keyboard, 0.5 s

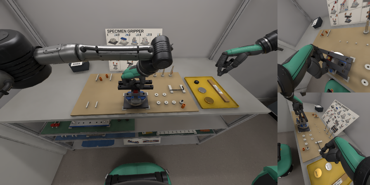R 376 254 349, -23 94 -25, -74 0 67, 0, tips 10 45 123, 21 48 124, 6 44 69, -10 41 61, -21 40 55. L -15 304 312, 1 100 1, 81 0 -59, 5, tips 17 -33 107, 18 -61 108, 6 -44 74, -10 -40 66, -21 -39 60. Base. Head -3 40. Camera 457, 1 74 67, 100 -1 0

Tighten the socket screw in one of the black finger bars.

L> a2 w1 q6 x5 thumb 0 -2 -1 index 1 8 -1
